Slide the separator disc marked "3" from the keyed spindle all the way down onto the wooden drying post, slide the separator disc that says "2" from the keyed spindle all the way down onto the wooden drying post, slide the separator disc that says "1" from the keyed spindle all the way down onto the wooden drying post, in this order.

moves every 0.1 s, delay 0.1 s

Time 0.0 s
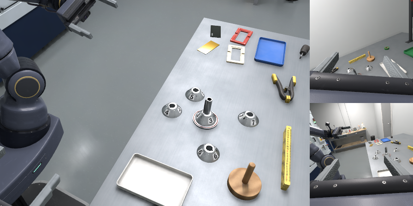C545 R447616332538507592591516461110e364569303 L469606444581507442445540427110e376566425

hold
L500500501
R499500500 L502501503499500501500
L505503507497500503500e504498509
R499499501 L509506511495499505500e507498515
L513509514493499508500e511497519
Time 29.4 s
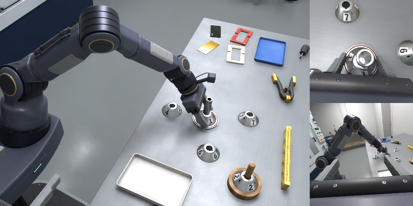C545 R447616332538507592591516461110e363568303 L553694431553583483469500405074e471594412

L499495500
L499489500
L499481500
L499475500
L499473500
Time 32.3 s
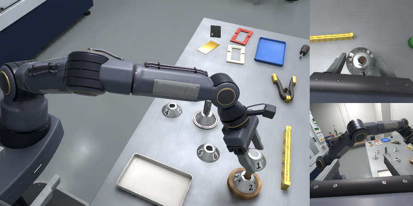C545 R447616332538507592591516461110e363569303 L573666367548583473451500413074e466605384

L500501498
hold
hold
L499503501
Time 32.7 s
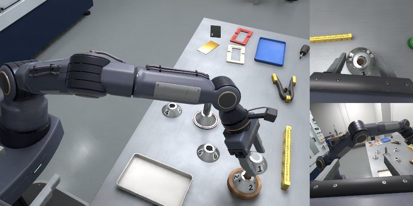C545 R447616332538507592591516461110e363569303 L573667366549583472451500413074e467606384

L499507501
L499512502
L500515501
L500520501
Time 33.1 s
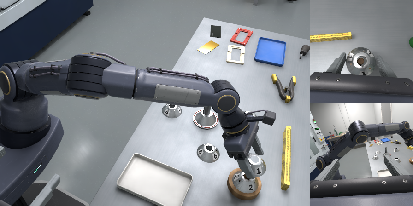C545 R447616332538507592591516461110e363569303 L573670366549583472451500413074e467607384

L499524501
L499528501
L499530501
L499527501
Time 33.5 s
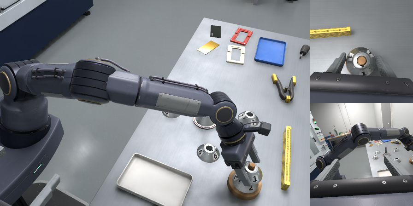C545 R447616332538507592591516461110e363569303 L574681366549583472451500413074e469610383

L499523501
L499517501
L499511501
hold
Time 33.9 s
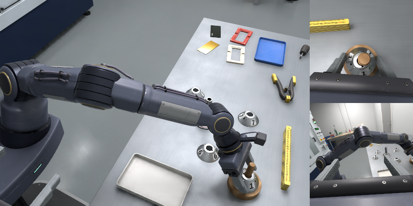C545 R447616332538507592591516461110e363569303 L574690366549583472451500413074e471614383

hold
hold
L499499500
L499499500500500500509
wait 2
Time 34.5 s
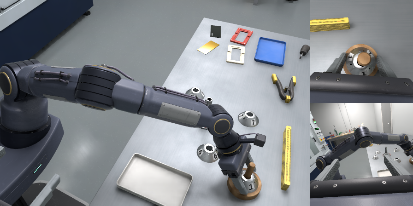C545 R447616332538507592591516461110e363569303 L574691366549583472451500413074e471615383

hold
hold
hold
L499496501
L499489501e498499497
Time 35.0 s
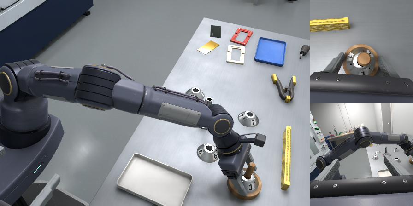C545 R447616332538507592591516461110e363569303 L574691366549583472451500413083e471615383

L497478501
L495468502
L490460506
L483456510
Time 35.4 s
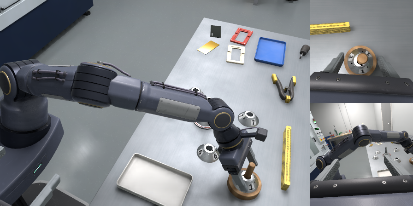C545 R447616332538507592591516461110e363568303 L573683367549583472451500413083e469611382

L476460514
L472465516
L473471515
L477477513e480478502
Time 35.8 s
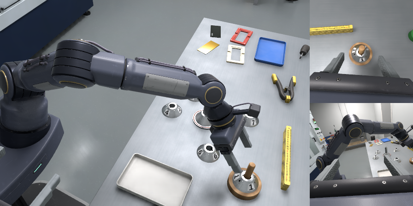C545 R447616332538507592591516461110e363568303 L564667371549583472451500413083e460596384

L482483510e484485501
L487489507
L493493504
L497496502
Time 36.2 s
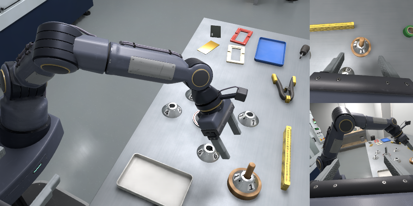C545 R447616332538507592591516461110e363569303 L557659376549583472451500413083e453588386

hold
L499499501
hold
hold
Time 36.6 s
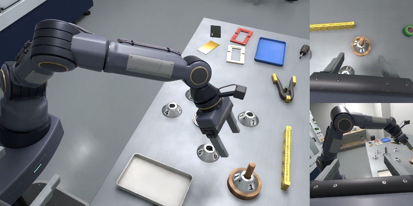C545 R447616332538507592591516461110e363569303 L556659376549583472451500413083e452588386

hold
hold
hold
hold
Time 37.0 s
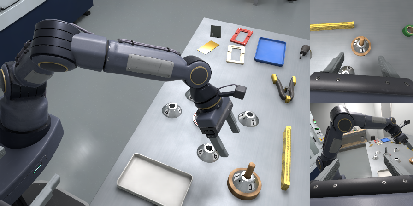C545 R447616332538507592591516461110e363569303 L556659376549583472451500413083e452588386

hold
hold
hold
hold
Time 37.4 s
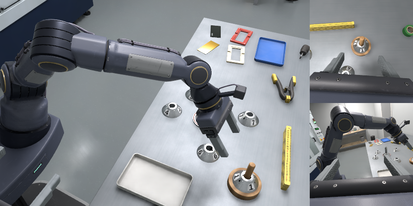C545 R447616332538507592591516461110e363569303 L556659376549583472451500413083e452588386

done
